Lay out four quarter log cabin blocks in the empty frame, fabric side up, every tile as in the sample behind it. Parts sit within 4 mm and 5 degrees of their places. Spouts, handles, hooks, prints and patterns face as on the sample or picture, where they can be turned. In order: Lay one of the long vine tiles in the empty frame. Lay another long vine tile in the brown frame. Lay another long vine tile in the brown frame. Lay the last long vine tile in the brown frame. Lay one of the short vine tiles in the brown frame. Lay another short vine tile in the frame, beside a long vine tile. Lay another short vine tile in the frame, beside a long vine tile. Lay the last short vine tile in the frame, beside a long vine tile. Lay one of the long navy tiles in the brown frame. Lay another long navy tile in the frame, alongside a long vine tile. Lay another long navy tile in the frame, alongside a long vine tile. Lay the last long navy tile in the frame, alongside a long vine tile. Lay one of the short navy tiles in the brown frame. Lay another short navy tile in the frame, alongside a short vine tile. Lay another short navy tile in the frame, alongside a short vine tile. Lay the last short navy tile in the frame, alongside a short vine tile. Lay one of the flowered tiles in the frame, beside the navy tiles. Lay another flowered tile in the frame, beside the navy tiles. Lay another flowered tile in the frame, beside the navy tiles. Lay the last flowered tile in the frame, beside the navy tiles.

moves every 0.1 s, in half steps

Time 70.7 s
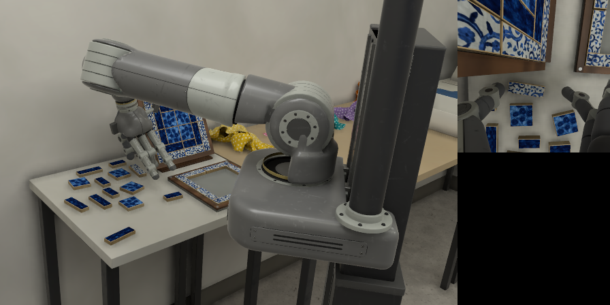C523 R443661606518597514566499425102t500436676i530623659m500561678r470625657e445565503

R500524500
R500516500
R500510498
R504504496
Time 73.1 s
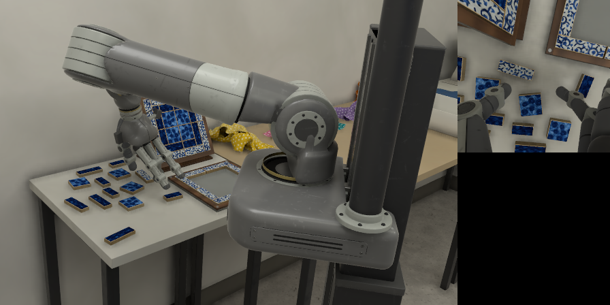C523 R448659585514597518580499440077t500449676i530622660m500549678r470625657e443556482

R496496464496432502500t500503500m500488500
R499498474496426502500t500510500m500488500
R499498478496426500500t500511500m500488500
R501498480496426500500t500512500m500487500
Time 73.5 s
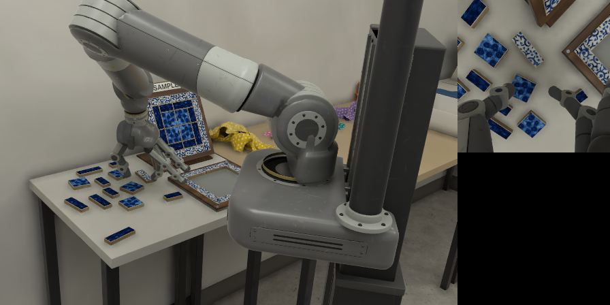C523 R447659579502598520600499493055t500457676i530622660m500535678r470625657e448540481

R499498480496426500500t500513500m500487500e533436531
R499496484496426498500t500513500m500487500e534444537
R499498486496424498500t500513499m500488499e536448542
R499498488496424498500t500513499m500494499
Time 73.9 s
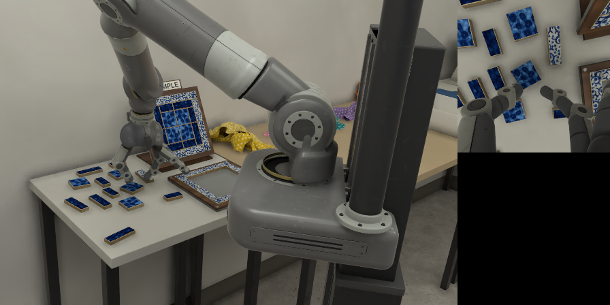C523 R447658575492598516587499550027t500470676i530622660m500520678r470625657e455526489

R499498488496426498500t500503499
R500498490496426498500t500505498i500502498m500491497r500497502
R500498492496426498500t500503500i500503497m500498500r500500501
R500498496496426496500m500499501
